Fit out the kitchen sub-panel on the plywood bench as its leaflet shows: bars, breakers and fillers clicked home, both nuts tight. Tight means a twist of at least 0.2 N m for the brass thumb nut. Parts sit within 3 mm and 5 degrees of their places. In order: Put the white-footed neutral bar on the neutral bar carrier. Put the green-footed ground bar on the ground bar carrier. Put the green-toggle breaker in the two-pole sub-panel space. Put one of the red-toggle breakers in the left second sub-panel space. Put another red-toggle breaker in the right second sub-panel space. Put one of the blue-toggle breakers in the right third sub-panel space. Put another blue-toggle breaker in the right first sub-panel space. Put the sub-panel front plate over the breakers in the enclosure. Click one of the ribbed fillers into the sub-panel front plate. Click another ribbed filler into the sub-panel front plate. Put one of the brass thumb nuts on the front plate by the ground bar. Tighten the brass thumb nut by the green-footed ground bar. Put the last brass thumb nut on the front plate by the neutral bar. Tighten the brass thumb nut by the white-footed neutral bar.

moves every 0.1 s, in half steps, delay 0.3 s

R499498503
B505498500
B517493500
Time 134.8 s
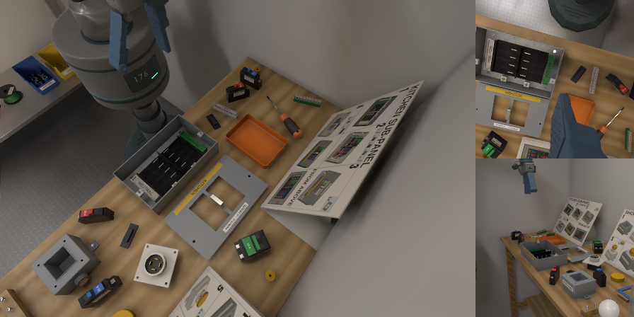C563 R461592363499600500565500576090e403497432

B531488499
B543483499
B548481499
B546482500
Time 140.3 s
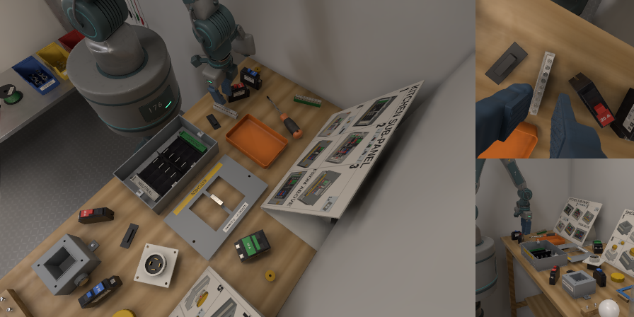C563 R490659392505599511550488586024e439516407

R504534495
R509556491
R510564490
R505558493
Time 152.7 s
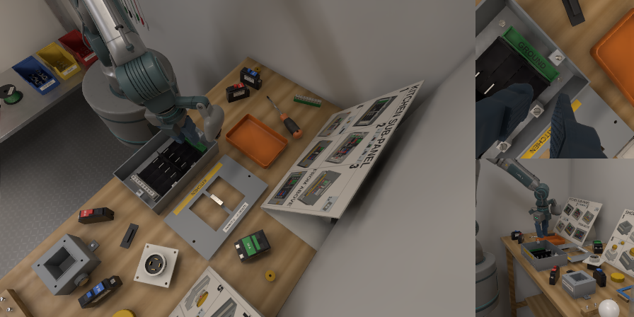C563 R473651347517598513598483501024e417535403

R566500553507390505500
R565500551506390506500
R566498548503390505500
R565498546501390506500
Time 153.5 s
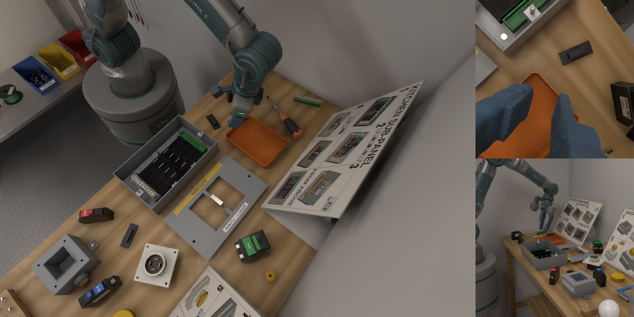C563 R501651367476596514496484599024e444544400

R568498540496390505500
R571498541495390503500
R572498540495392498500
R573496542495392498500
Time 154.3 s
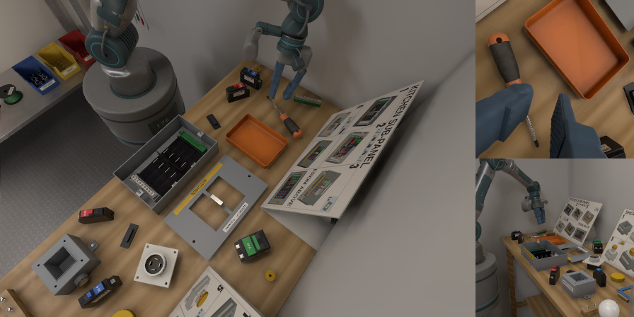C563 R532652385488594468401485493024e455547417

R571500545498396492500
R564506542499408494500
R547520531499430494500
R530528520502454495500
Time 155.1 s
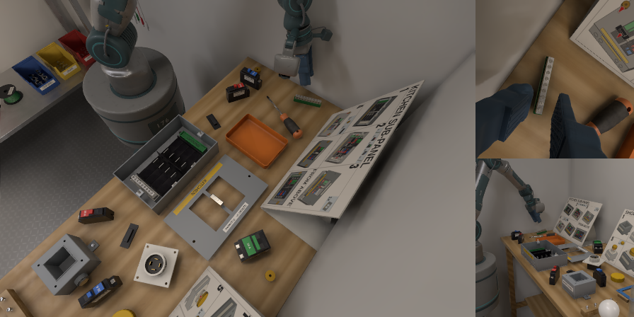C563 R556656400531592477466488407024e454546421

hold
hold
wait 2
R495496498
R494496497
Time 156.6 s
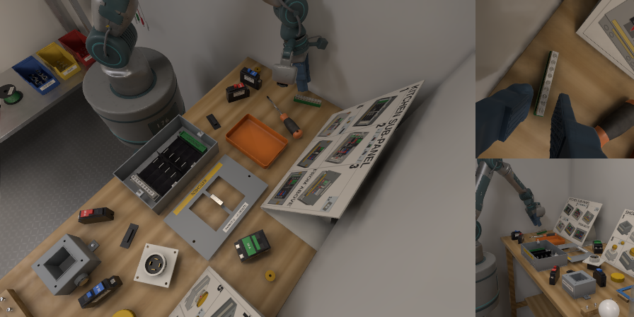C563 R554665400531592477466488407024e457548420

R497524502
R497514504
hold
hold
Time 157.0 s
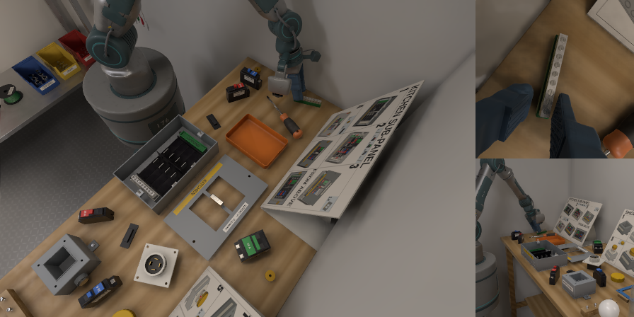C563 R553675400531592477466488407024e462551420

hold
R497496499500500500476
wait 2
R498498501
hold
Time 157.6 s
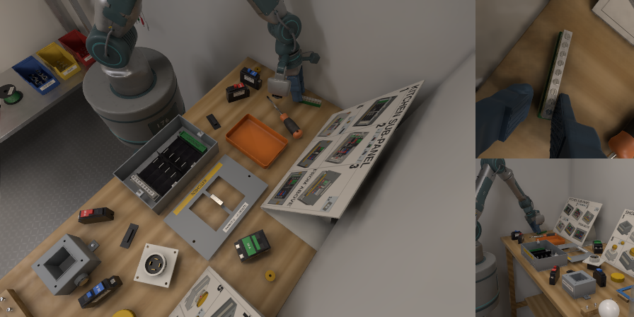C563 R553676400531592477466488407024e462552420

hold
R497498499
hold
hold
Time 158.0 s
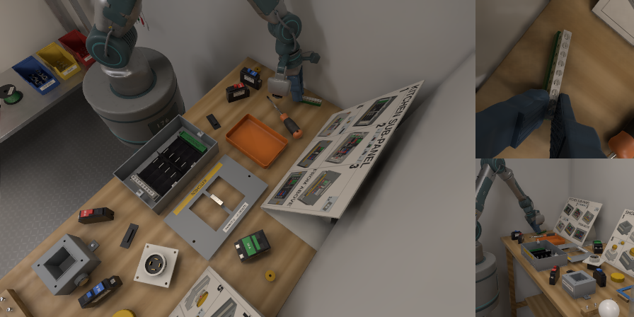C563 R553676400531592477466488407008e462552420

R491492496
R483486491
R464486481497500499500
R450490473
R455500477498500501500
R471508484498502501500
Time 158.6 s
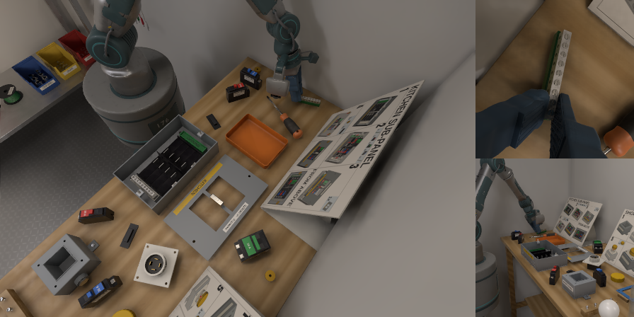C563 R550674398531592476466488407008e459550419

R487510493
R495506498
hold
hold
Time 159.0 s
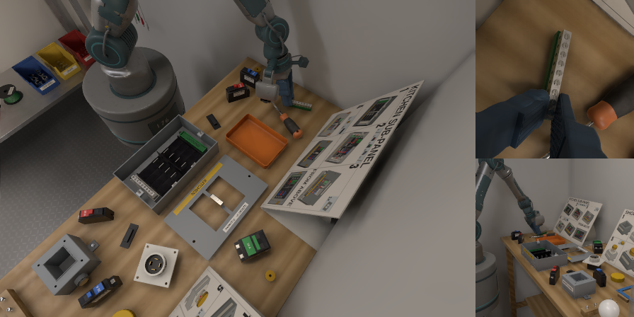C563 R543675395531592475465487407008e457548418

R497498499
hold
hold
hold
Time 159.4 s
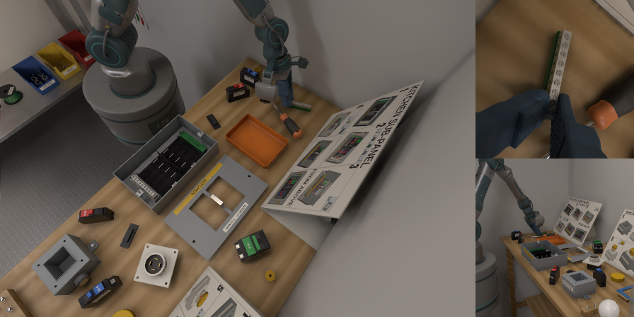C563 R543675395531592475465486407008e457548418

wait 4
R497496499500500500516
hold
hold
R498498501
hold
hold
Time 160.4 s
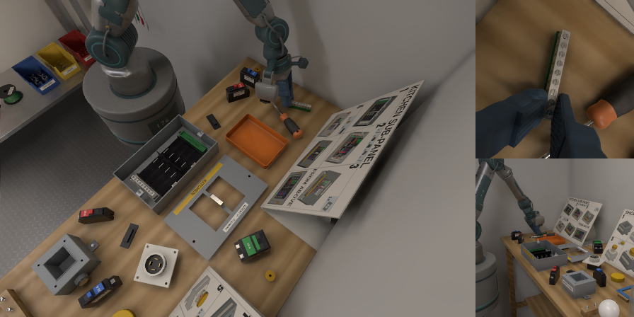C563 R543675394531592475465486407018e457548418

R497496499
R497492499
R496482500
R496456500
R496430497
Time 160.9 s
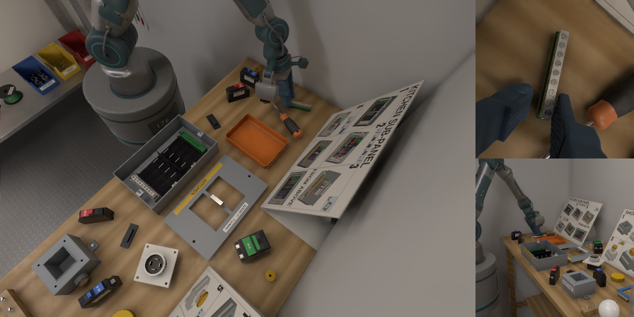C563 R543675394531592475465486407024e457548418

R504410495501500506500
R516406491506500515500
R538430486513500532500
R553464480518500545500
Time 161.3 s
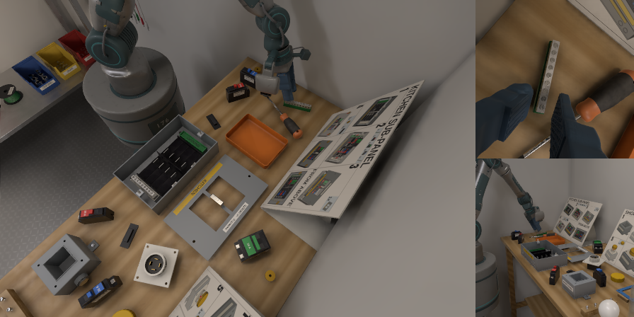C563 R543665394530592475465486407024e452545418

R552502483517498543500
R538524486514498533500
R517528493508500518500
R503522496
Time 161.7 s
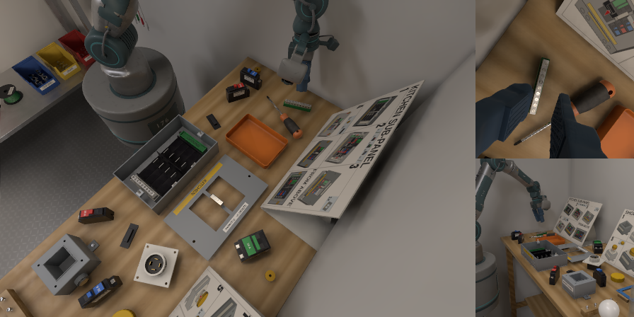C563 R552653391508598484469487406024e458549416

R496510500
hold
hold
hold
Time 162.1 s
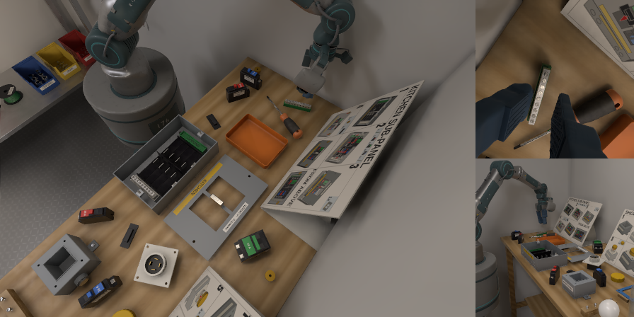C563 R556659390496599488471488405024e470559412

R494516501
R490536503
R487556505498498501500
R488562507
R490556506
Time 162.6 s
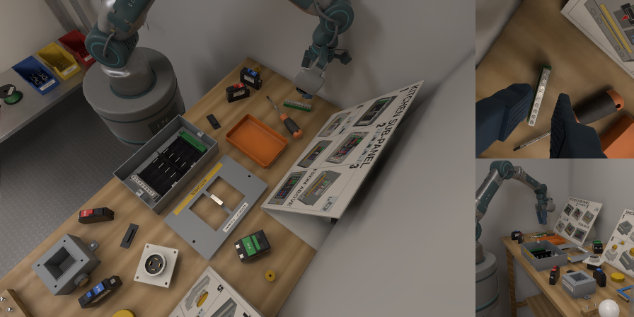C563 R555662390496599488470488405024e471560412

R495542503
R497526502
R497514502
R497502502
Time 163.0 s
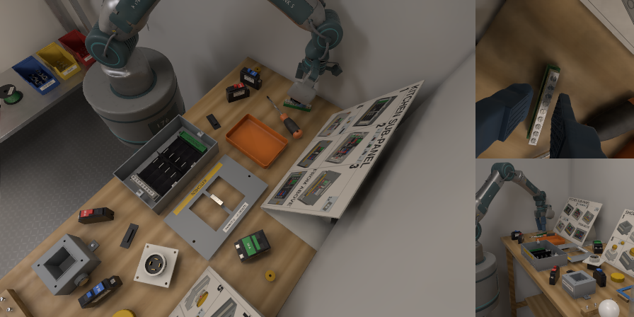C563 R554673391496599488471487405024e474562412

R498498501
hold
R498496501500500500476
hold
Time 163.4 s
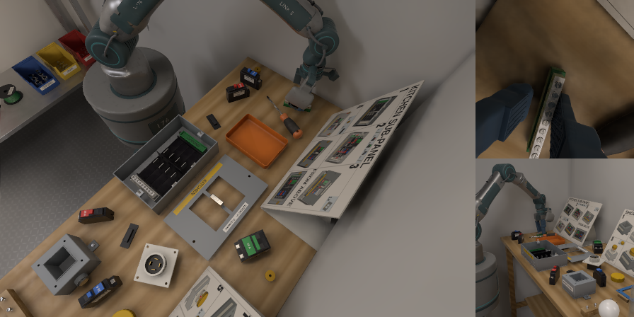C563 R553677392496599488471487405024e475564412

hold
hold
hold
hold
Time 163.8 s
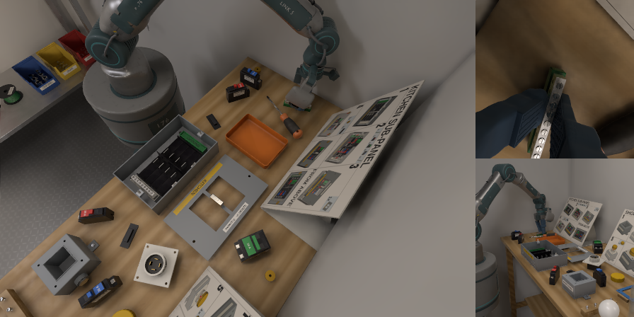C563 R554677392496599488471487405009e475564412

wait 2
R497484499
R497464499
R497432502
R494406501500502500500
R485398497500514500500
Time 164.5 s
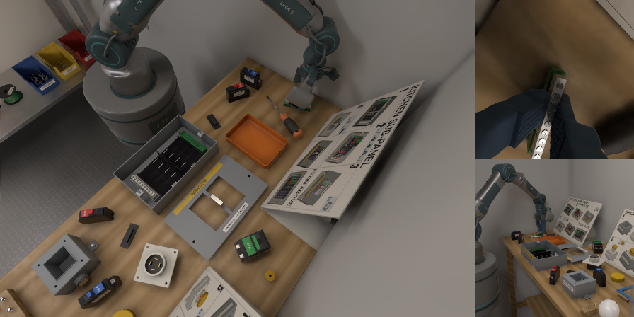C563 R554675392496599487471487405009e474563412

R469408490500530500500
R446436482500556500500
R424462474500578500500
R407484469499594503500
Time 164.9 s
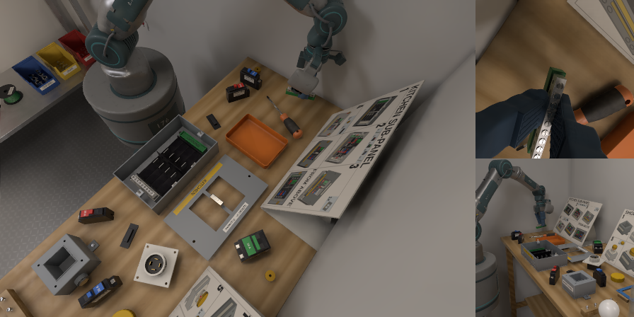C563 R552659392496599488468487406009e469557413

R400492469499604503500
R398498469501608502500
R397498468501608502500
R399498467502608503500
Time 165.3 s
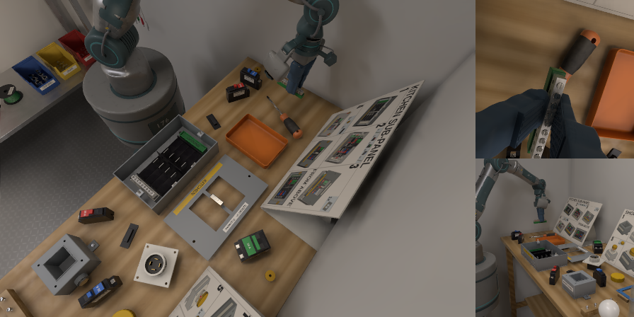C563 R536650386489599492419487442009e456548411

R399498467502608503500
R399498467501608502500
R399496467501608502500
R402496468501608502500
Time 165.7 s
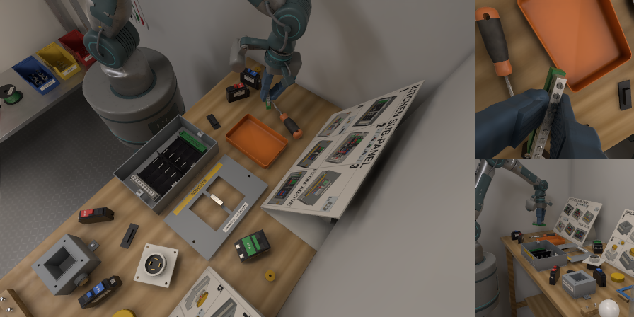C563 R515650379486599502402486517009e443542407

R402498468501608502500
R404498467501606502500
R404498467501606502500
R404498467501606502500
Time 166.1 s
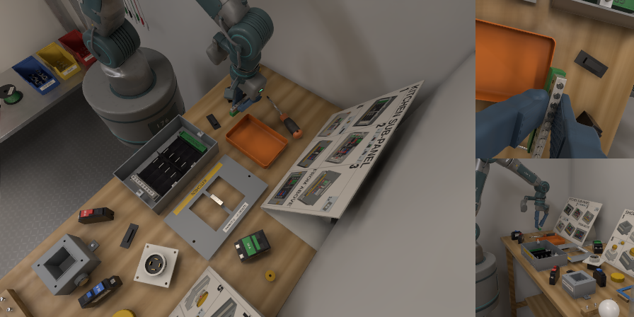C563 R495650372492599512444485582009e429537406

R406500467500604500500
R417506470500592500500
R434518475500574500500
R459534484501546502500
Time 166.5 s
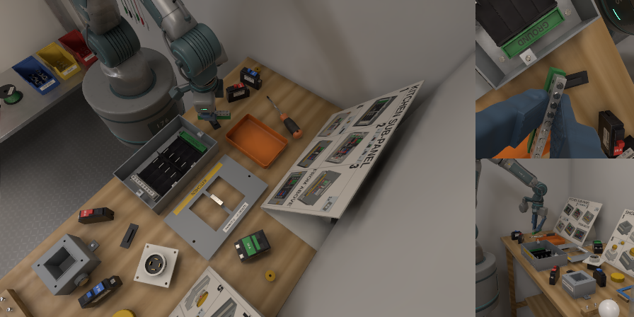C563 R475650364503599516518483597009e415533410

R479548491499522503500
R494554497498508501500
R498550501
R499534503
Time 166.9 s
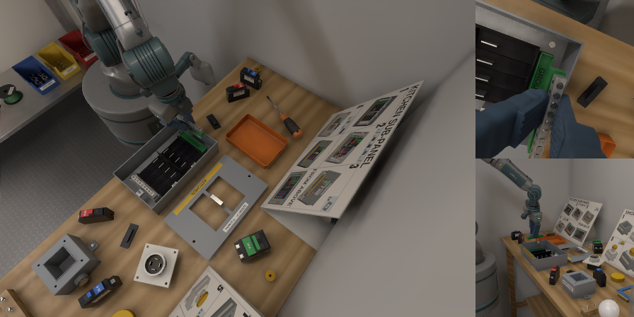C563 R463656360510598514560483578009e413533409

R499520503
R499508503
hold
hold
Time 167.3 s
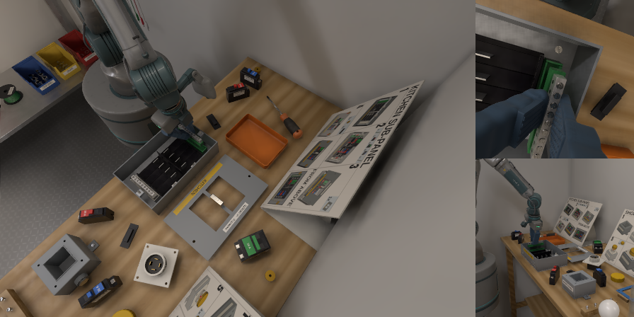C563 R463665359510599513561483577009e416534404

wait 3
R501498502
hold
hold
R499498503
hold
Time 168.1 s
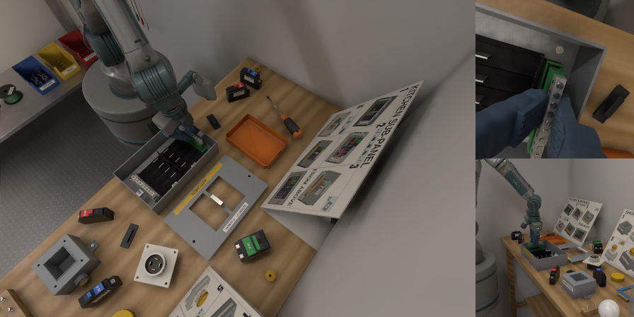C563 R463666359510599513561483577009e416535404

R499500503
R498506501
R498514501
R498518501502500499500
R498520501
R498520501
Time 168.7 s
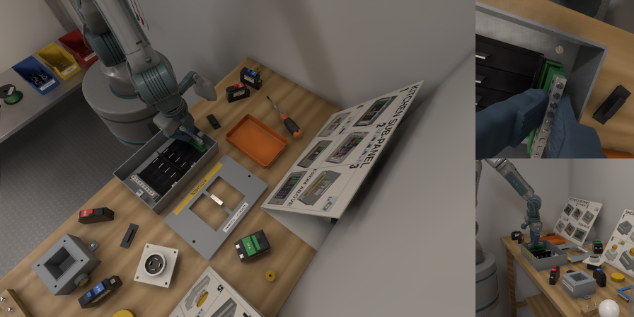C563 R463668360510599513561483577009e417535403

R499518503
R498514501
R497514502
hold
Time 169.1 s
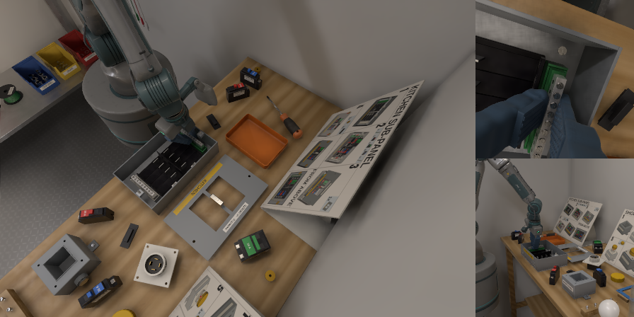C563 R463672360511598514561482577009e419536400

R497508502
R497500504
R497496504
hold
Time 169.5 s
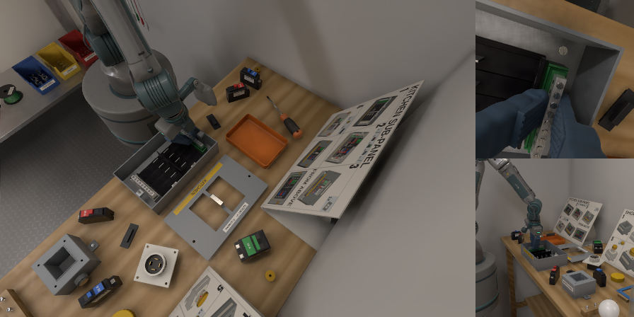C563 R463672359511598514561482577009e419536400

hold
R497496504499500503510
R497496504499500503509
hold
hold
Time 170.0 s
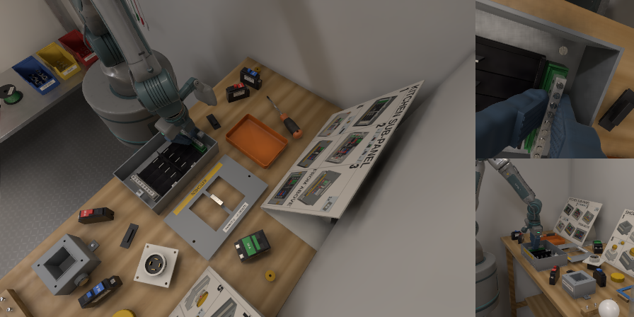C563 R463672359511598514561482577009e419536400

hold
R500498500
hold
hold
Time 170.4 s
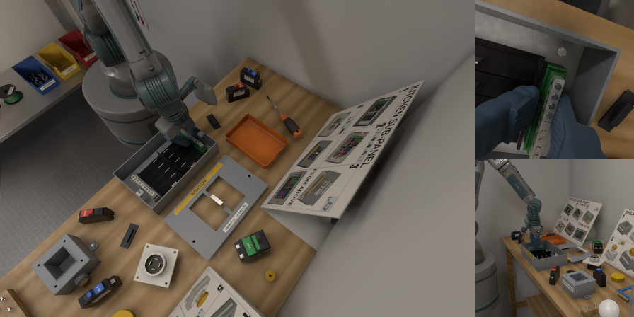C563 R463671360510598514562483577018e419536401

hold
R498488501
R499476503
R501448502499498498500
R503424496499494498500
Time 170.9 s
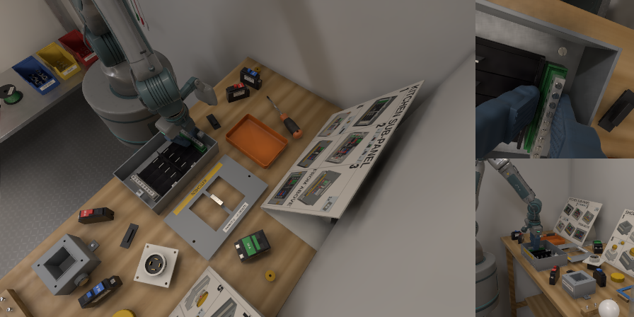C563 R463671360510599514561483577018e419536401

R510416476500478500500
R521428452501456502540
R538456420499428503540
R547480399498406501540
